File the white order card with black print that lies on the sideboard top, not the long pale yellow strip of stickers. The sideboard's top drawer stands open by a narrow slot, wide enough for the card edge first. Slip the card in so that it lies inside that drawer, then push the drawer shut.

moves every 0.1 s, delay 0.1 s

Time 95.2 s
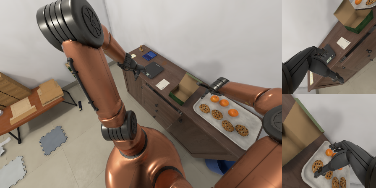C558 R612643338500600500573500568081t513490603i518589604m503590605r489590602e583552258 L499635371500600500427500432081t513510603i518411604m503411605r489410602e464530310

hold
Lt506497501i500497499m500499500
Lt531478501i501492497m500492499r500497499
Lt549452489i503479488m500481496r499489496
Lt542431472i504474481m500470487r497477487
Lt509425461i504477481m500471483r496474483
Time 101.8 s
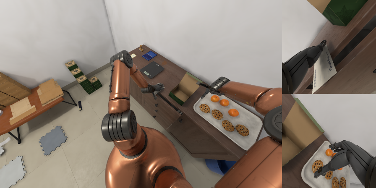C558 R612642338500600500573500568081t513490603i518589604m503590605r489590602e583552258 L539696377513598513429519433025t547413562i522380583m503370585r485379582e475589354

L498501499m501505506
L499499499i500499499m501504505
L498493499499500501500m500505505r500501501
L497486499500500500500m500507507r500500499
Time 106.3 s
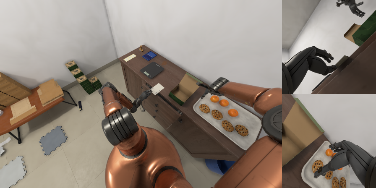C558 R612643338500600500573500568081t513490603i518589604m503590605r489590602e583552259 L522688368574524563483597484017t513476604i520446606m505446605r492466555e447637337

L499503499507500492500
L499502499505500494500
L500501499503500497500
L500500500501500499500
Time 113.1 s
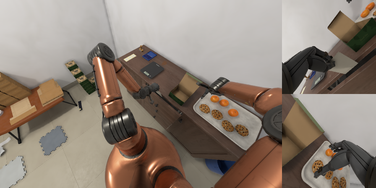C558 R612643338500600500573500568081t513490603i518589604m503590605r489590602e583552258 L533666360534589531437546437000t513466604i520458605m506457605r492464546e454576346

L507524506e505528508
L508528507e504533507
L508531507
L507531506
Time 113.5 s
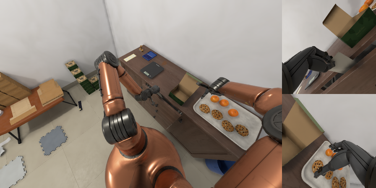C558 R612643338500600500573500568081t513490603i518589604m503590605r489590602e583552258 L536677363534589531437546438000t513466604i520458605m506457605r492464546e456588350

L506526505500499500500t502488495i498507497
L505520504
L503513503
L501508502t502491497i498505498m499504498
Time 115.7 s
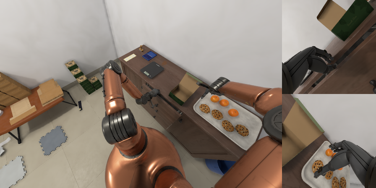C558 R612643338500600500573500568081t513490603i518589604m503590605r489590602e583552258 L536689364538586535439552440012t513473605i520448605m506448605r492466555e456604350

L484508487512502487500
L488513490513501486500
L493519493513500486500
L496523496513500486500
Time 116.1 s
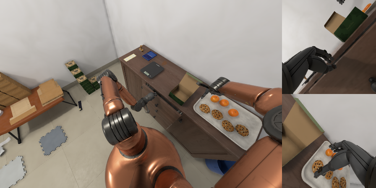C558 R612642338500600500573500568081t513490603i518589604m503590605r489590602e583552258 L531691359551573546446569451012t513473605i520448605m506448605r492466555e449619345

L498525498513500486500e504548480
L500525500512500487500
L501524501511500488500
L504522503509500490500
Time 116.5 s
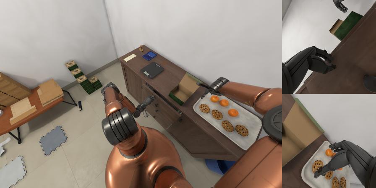C558 R612643338500600500573500568081t513490603i518589604m503590605r489590602e583552259 L530702358565548559464588468012t513473605i520448605m506448605r492466555e451639337

L508518506507499492500
L511512509505499495500
L512507511503500497500
L512503512
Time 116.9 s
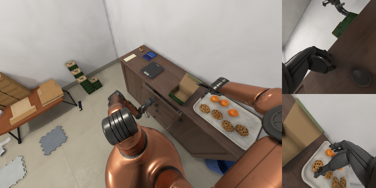C558 R612643338500600500573500568081t513490603i518589604m503590605r489590602e583552259 L534709361570532563476595478012t513473605i520448605m506448605r492466555e459652331

L514502514i500497502
L514501514m500498502
L513501513i501496502
R500500500 L510501509i501495502
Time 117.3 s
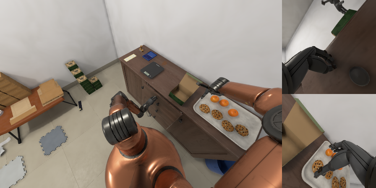C558 R612643338500600500573500568081t513490603i518589604m503590605r489590602e583552259 L538710365571530563477595480010t513473605i519451604m505449604r492466555e464654332

L507501507m500498502
L505500505i501494502
hold
Li501494502m500497502
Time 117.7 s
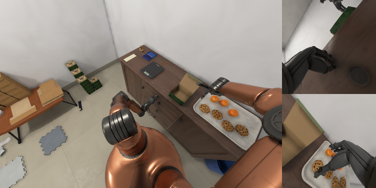C558 R612643338500600500573500568081t513490603i518589604m503590605r489590602e583552259 L540710367571530563477595480010t513473605i519451605m505449605r492466555e466654332

Li501493502
Lm500497501
L505500505i502492502
L507500506m500496501
L508500507i502491502
L508500507
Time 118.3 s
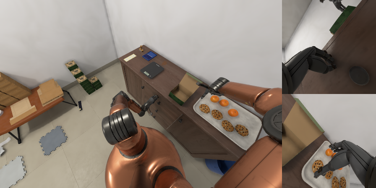C558 R612643338500600500573500568081t513490603i518589604m503590605r489590602e583552259 L541710367571531563477595480010t513473605i519451605m505449605r492466555e466654332

L508500507i502491502
L508499507
L507499506i502491502
L507499506
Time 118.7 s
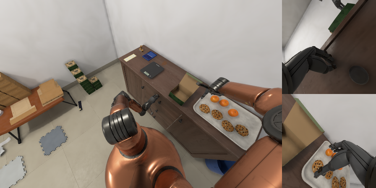C558 R612643338500600500573500568081t513490603i518589604m503590605r489590602e583552259 L543710369571531563477595480012t513473605i520450605m505448605r492466555e468654332

L508499506i502490502m500498501
L509500508i502490502
L510500509i502489502
L500501500i502488503
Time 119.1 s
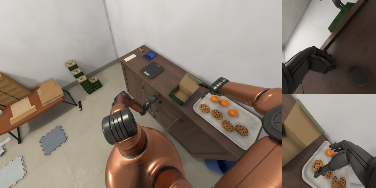C558 R612643338500600500573500568081t513490603i518589604m503590605r489590602e584552259 L544710370571530563477595480010t513473605i520451605m505449605r492466555e469654333

Li502486503
hold
Lm500501500
L503499503
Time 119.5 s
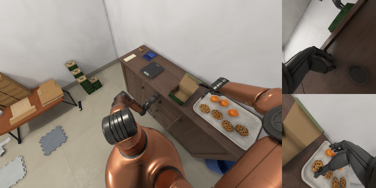C558 R612643338500600500573500568081t513490603i518589604m503590605r489590602e583552258 L543710369571531563477595480014t513473605i520447605m505447606r492466555e468654332

Li502492502
L501499501t500512499i502479500m500489499
L499499499t500517500i502473499m500484499
L494498495i502471498
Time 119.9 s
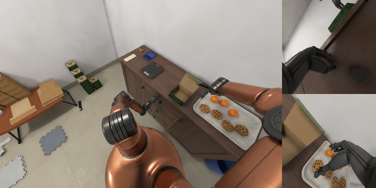C558 R612643338500600500573500568081t513490603i518589604m503590605r489590602e583552259 L543710369571531563477595479017t513475605i520445606m505446606r492466555e468654332

L489497491499500501500i500477497
L484496486497500503500i499496499
L479492482495499506500i498511501
L479490481493499507500i499514502
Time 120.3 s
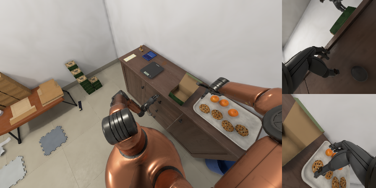C558 R612643338500600500573500568081t513490603i518589604m503590605r489590602e583552258 L538709365570533563475594478052t513489605i521417603m505432605r492466555e463652333

L482489483493500508500i499510501
L486490487494501507500
L490493491495500505500i500502500
L495496495497500503500
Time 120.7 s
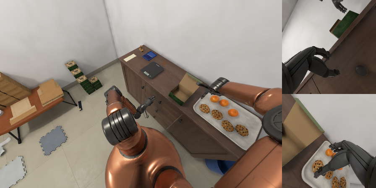C558 R612643338500600500573500568081t513490603i518589604m503590605r489590602e583552258 L530705358565547559465588468046t513490605i520431605m505432605r492466555e453642336

L498498498
hold
hold
hold
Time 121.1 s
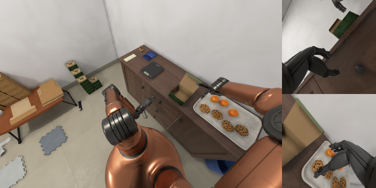C558 R612643338500600500573500568081t513490603i518589604m503590605r489590602e583552258 L529705356564551558463586466046t513490605i520432605m505432605r492466555e451640337

hold
hold
hold
hold
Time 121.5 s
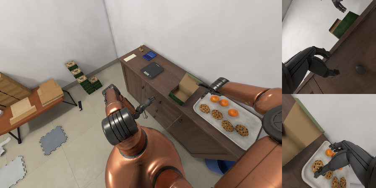C558 R612643338500600500573500568081t513490603i518589604m503590605r489590602e583552258 L529705356564550558463586466046t513490605i520432605m505432605r492466555e451640337

hold
hold
hold
hold
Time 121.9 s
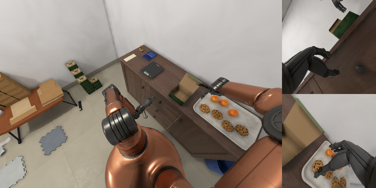C558 R612643338500600500573500568081t513490603i518589604m503590605r489590602e583552258 L529705356564550558463586466046t513490605i520432605m505432605r492466555e451640337

done
